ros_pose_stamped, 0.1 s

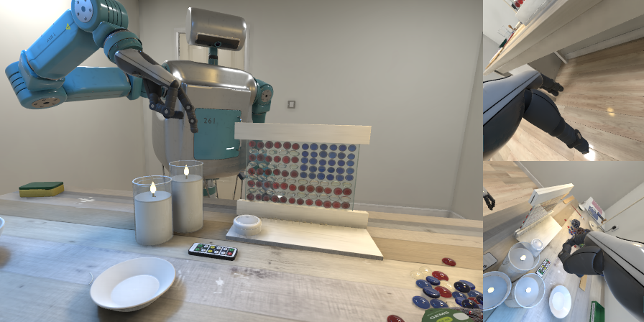R 490 -318 990, 0 -2 -100, 70 71 -2, 0, tips 33 78 94, 29 110 121, 6 40 64. L 340 120 655, 0 0 -100, -100 0 0, 96, tips 15 12 123, 21 -106 124, 4 -106 125. Camera 960 -453 1007, -81 56 -17, 57 82 2
right_pose: {position: {x: 0.4897, y: -0.3178, z: 0.9899}, orientation: {x: 0.378, y: 0.926, z: -0.011, w: 0.004}}
right_gripper: {position: 0.0000}
right_thumb: {thumb_x: 0.0328, thumb_y: 0.0784, thumb_z: 0.0942}
right_index: {index_x: 0.0287, index_y: 0.1099, index_z: 0.1211}
right_middle: {middle_x: 0.0055, middle_y: 0.0403, middle_z: 0.0637}
left_pose: {position: {x: 0.3400, y: 0.1196, z: 0.6555}, orientation: {x: -0.707, y: 0.707, z: 0.000, w: 0.001}}
left_gripper: {position: 0.0960}
left_thumb: {thumb_x: 0.0152, thumb_y: 0.0119, thumb_z: 0.1231}
left_index: {index_x: 0.0212, index_y: -0.1056, index_z: 0.1243}
left_middle: {middle_x: 0.0041, middle_y: -0.1062, middle_z: 0.1253}

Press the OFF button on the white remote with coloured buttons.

right_pose: {position: {x: 0.4896, y: -0.3178, z: 0.9889}, orientation: {x: 0.378, y: 0.926, z: -0.011, w: 0.003}}
right_thumb: {thumb_x: 0.0333, thumb_y: 0.0784, thumb_z: 0.0945}
right_middle: {middle_x: 0.0055, middle_y: 0.0404, middle_z: 0.0636}
left_pose: {position: {x: 0.3400, y: 0.1196, z: 0.6518}, orientation: {x: -0.707, y: 0.707, z: 0.001, w: 0.000}}
